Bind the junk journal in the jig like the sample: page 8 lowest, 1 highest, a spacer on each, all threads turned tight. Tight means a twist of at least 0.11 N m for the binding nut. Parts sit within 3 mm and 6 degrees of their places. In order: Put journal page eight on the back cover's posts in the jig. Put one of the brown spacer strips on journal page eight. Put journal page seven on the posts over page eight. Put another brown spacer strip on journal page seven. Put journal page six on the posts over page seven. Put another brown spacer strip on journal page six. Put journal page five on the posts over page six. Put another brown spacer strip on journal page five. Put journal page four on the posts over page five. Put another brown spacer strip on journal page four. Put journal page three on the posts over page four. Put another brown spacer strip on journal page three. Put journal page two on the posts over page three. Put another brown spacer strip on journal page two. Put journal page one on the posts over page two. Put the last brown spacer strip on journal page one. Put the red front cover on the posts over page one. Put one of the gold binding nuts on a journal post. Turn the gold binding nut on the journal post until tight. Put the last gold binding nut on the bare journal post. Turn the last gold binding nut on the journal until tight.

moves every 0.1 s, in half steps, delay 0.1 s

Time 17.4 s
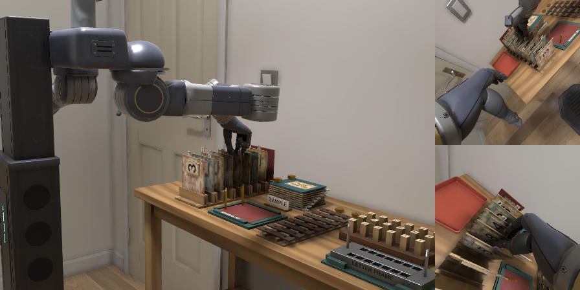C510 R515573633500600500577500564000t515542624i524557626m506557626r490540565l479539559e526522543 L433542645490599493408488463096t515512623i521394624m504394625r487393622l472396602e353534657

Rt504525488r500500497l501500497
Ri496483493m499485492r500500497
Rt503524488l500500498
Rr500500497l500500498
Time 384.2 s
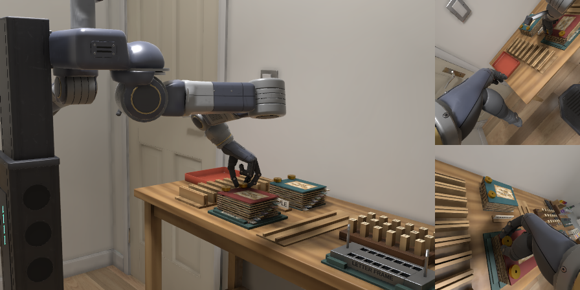C510 R520589602501600500600499501016t512529624i527553624m510566625r490541562l479540557e529519535 L433542645490599493408488463096t515512623i521394624m504394625r487393622l472396602e353534658

Ri497496499
Rt505521494i498497499
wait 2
Rm497486495
Rt502519493i498497498
hold
Rm497486494
Rt498516495i498494498m497488496
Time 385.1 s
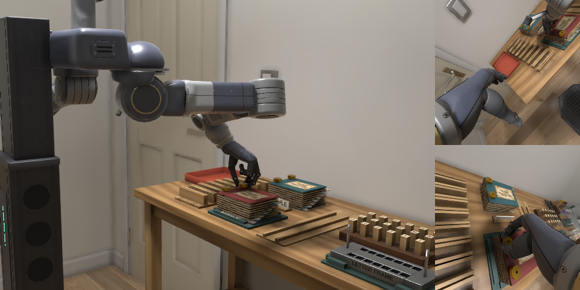C510 R521589603501600501600499501013t516532624i523554624m509565625r490541562l479540557e529519535 L433542645490599493408488463096t515512623i521394624m504394625r487393622l472396602e353534658

Rt498507498i501499499m498495498
Rt499497500i505504501m499503500
Rt500494500i506506501m499505500
Rt501495500i504505501m498504500
Rt502498500i501503500m498502500
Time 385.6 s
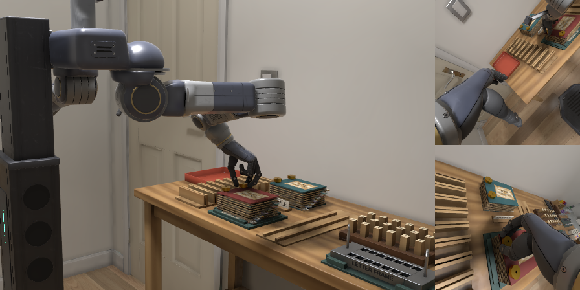C510 R521589602501600500600499501023t516527624i529560625m507570625r490541562l479540557e529519535 L433542645490599493408488463096t515512623i521394624m504394625r487393622l472396602e354534658

Ri499502500m498500500
Rt502501500i499502500m498499500
Rt499499500i499502500m501500500
Rt497498500i496507500m501499500r500500502l500499501
Rl500500502
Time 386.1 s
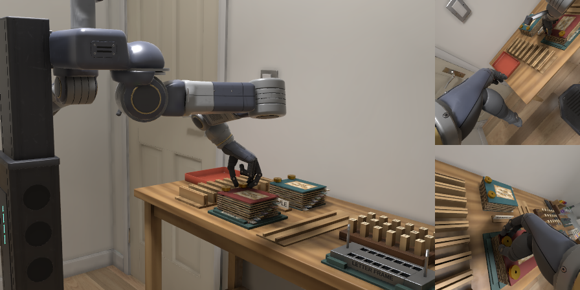C510 R521589602501600500600499501024t518527624i528562625m505570625r490541562l479540557e529519535 L433542645490599493408488463096t515512623i521394624m504394625r487393622l472396602e353534658

Rt498503500i497497500m500497500r500499504l500499503
Rt500505500i499497500m500495500
Ri499496500m500495500
Rt500499500i500497500m500495500
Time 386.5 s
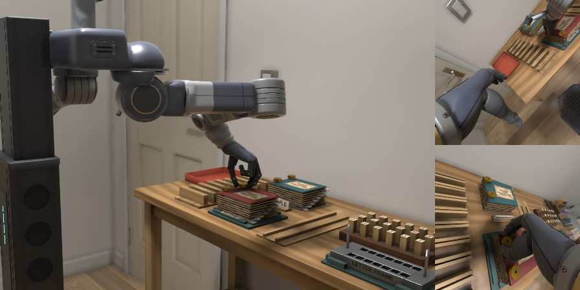C510 R521589602501600500600499501023t515528624i524564625m506567625r490540566l479539560e529519535 L433542645490599493408488463096t515512623i521394624m504394625r487393622l472396602e353534658

Rm501500500
Ri500496500
Ri500496500
Rt500503500i499500500m500498500
Rt501509498i499498499m499495498r500501498l500500498
Rt501510498i499497499m499494498r500500497l501500497
Rt501510498i499495499r500500497
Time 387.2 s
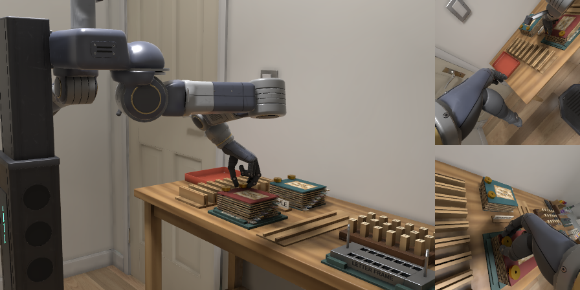C510 R521589602501600500600499501020t515528624i524561625m506565625r490540566l478539559e529519535 L433542645490599493408488463096t515512623i521394624m504394625r487393622l472396602e353534658

Rt500510497i499495498m500494498r500500497l501501497
Rt500511497i499494498m500492498r500500497
Rr500500497l500500498
Rr500500497l500500498
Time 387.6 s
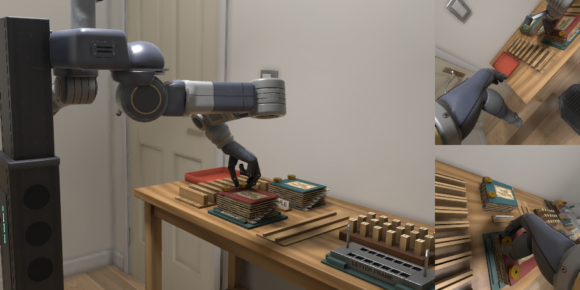C510 R521589602501600500600499501018t515530624i524559625m506565625r490540562l479540555e529519535 L433542645490599493408488463096t515512623i521394624m504394625r487393622l472396602e353534658

hold
Rr500501497l500501498
hold
hold
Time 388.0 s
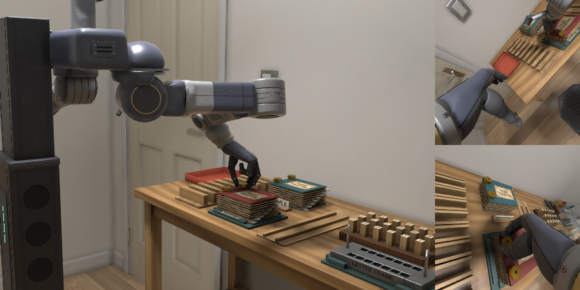C510 R521589602501600500600499501017t515529624i524559625m506564626r490541558l479540553e529519535 L433542645490599493408488463096t515512623i521394624m504394625r487393622l472396602e353534658

Rr499501499l500501499
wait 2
Rt499510497m500494497r500499501l500499501
Rt501497500i503502500m499503500r500499502l500499502
Rt501495500i504503500m499505500r500499503l501499502
Rt499496500i504501500m501504500l501500502
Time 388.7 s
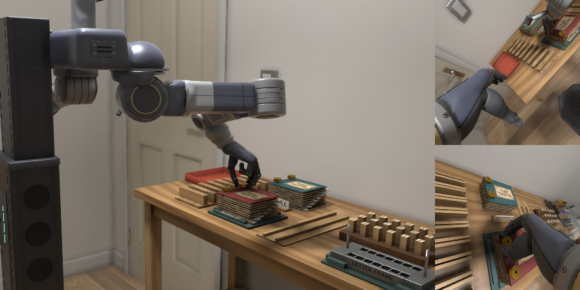C510 R521589602501600500600499501022t516527624i526561625m505567625r490540559l478541553e529519535 L433542645490599493408488463096t515512623i521394624m504394625r487393622l472396602e353534658

Rt496497500i504498500m504503500r500500502l501500502
Rt494499500i503496500m506501500r500500502
Rt495501500i502496500
Rt498507499i498494499m502496499r500500501l500500501
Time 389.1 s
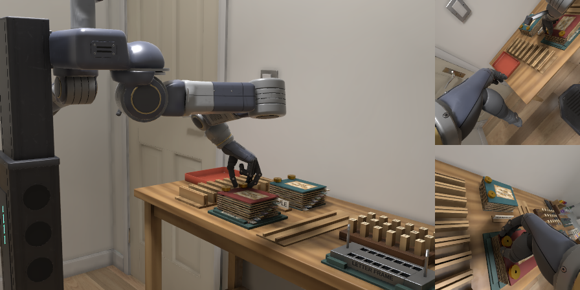C510 R521589602501600500600499501024t510525624i531558625m511569625r490540561l479540555e529519535 L433542645490599493408488463096t515512623i521394624m504394625r487393622l472396602e353534658

Rt501516497i494492498m499489498r500500501
Rt502521495i493490497m497485497l500500501
Rt507520495i495495498m496486496r500500501
hold
Rt508520494i497496498m496487495
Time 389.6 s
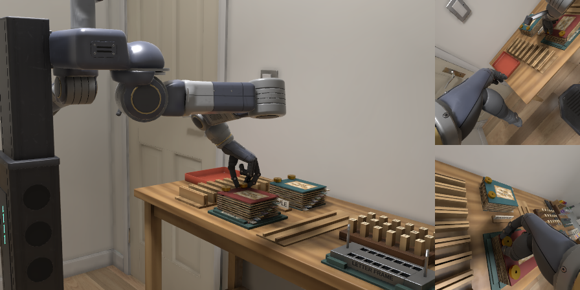C510 R521589602501600500600499501016t510529624i525554625m510565626r490540563l478540557e529519535 L433542645490599493408488463096t515512623i521394624m504394625r487393622l472396602e353534658

Rt508520494i497497498m496487495
Rt508521494i496497498m495486495l501500501
Rm495485495
Rt506520494i496497498r500500501
Rm498484495
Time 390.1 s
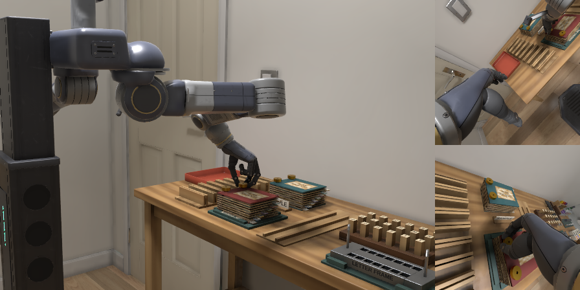C510 R521589603501600501600499501012t516533624i521555624m504565626r490540563l479540557e529519535 L433542645490599492408488463096t515512623i521394624m504394625r487393622l472396602e353534658

Ri497498498
Rt499512496m499487496
Rt502505499i500504500m498493498
Rt507497500i501510501m497500499
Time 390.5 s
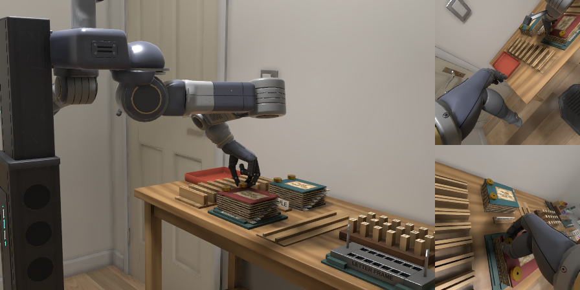C510 R521588603501600501600499502013t517533624i519557623m500564626r490540564l479540557e529519535 L433542645490599492408488463096t515512623i521394624m504394625r487393622l472396602e353534658

Rt508496500i502511502m498502500
Rt503496500i503506501m500503500
Rt497496500i505500500m503504500
Rt494496500i506497500m505504500
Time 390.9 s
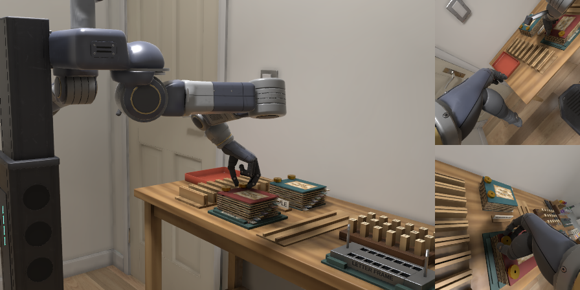C510 R521589601501600500600499501023t523528624i523566625m500566625r490540564l479540557e529519535 L433542644490599493408488463096t515512623i521394624m504394625r487393622l472396602e354534658

Rt494497500i505496500m505503500
Rt500500501i498502500m499500500
Rt497498500i498506500m502501500r500500502l500499501
Ri498506501m503502500
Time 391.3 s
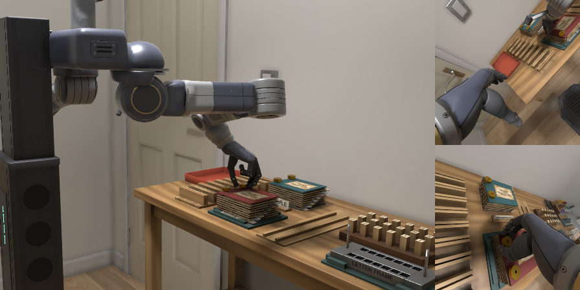C510 R521589602501600500600499501026t519526625i525565625m502568625r490540564l479540558e529519535 L433542645490599493408488463096t515512623i521394624m504394625r487393622l472396602e354534658

Rt497496500i499505501m504504500r500500502l500499501
R500494496500502500500t499489500i499511500m502511500l500500501
R501486493t499488500i500512500m500512500l500500501
R500470494501502502500
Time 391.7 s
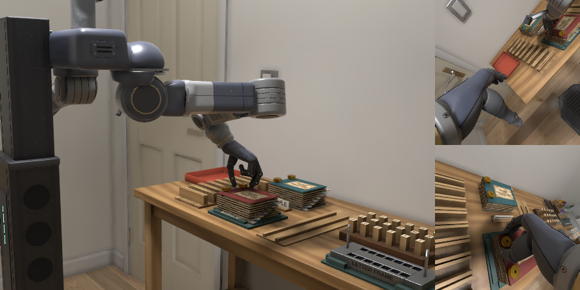C510 R521588602501600500600499500043t515518624i523576626m507576625r490540566l478539559e529519535 L433542645490599493408488463096t515512623i521394624m504394625r487393622l472396602e353534658

R500454494i500503500
R501444493500498500500m500501500e501466491
R503442486500494500500
R510440457500482500500
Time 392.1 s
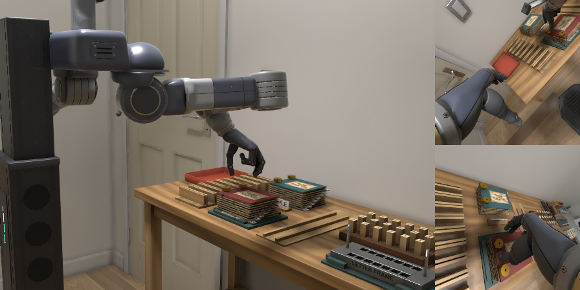C510 R521578600500600500600500501055t515512624i524581626m506582625r490540566l478539559e530514533 L433542645490599493408488463096t515512623i521394624m504394625r487393622l472396602e354535658

R517440423500470500500
R524440397500458500500e502456345
R526442382500452500500e482468308
R527450380498450501500e458516298
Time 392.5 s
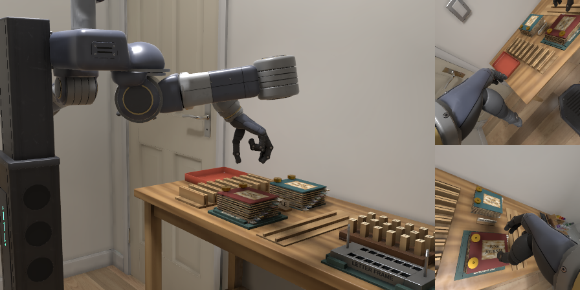C510 R525564583501600500596499526055t515512624i524581626m506582625r490540566l478539559e531505509 L433542645490599493408488463096t515512623i521394624m504394625r487393622l472396602e354534658

R527460384498450501500e434566309
R531474383500450500500e401578318
R532488380500450500500
R528496382498452501500
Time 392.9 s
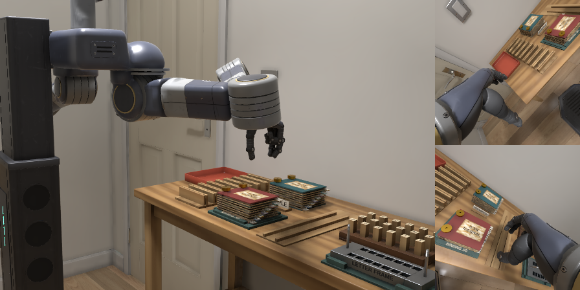C510 R532557554500600501577500564055t515512624i524581626m506582625r490540566l478539559e509518458 L433542645490599493408488463096t515512623i521394624m504394625r487393622l472396602e354535658

R526498391497456499500
R517500423499468498500
R511500459500482500500
R503500481500490500500
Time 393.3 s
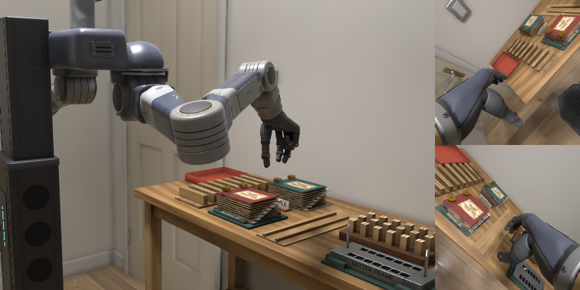C510 R537557537500600501559499581055t515512624i524581626m506582625r490540566l478539559e492527447 L433542644490599493408488463096t515512623i521394624m504394625r487393622l472396602e354534658

R500500494
hold
hold
hold
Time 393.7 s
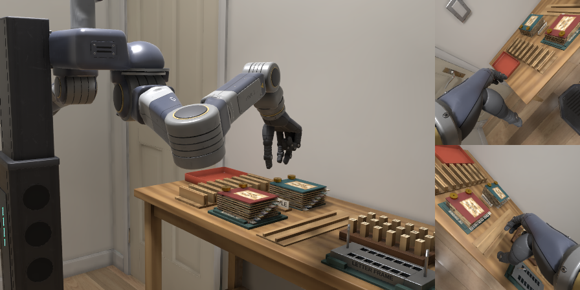C510 R537557536500600501557499582055t515512624i524581626m506582625r490540566l478539559e491528446 L433542645490599493408488463096t515512623i521394624m504394625r487393622l472396602e354534658

hold
hold
hold
hold
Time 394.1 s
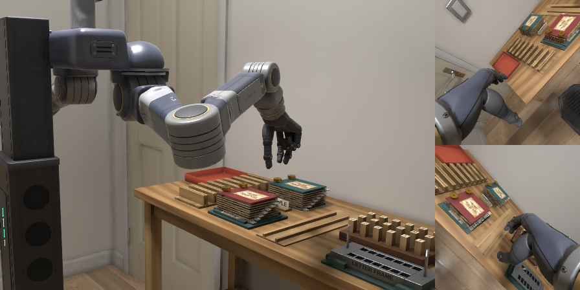C510 R537557536500600501557499582055t515512624i524581626m506582625r490540566l478539559e491528446 L433542645490599493408488463096t515512623i521394624m504394625r487393622l472396602e354534658

hold
hold
hold
hold
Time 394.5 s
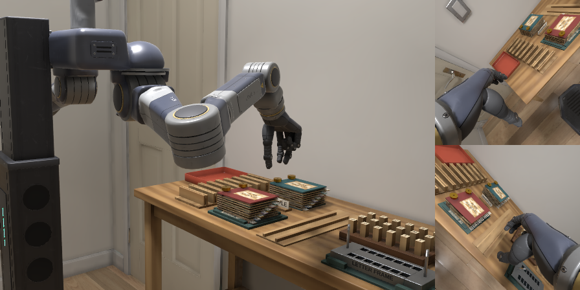C510 R537557536500600501557499582055t515512624i524581626m506582625r490540566l478539559e491528446 L433542645490599493408488463096t515512623i521394624m504394625r487393622l472396602e354534658

done
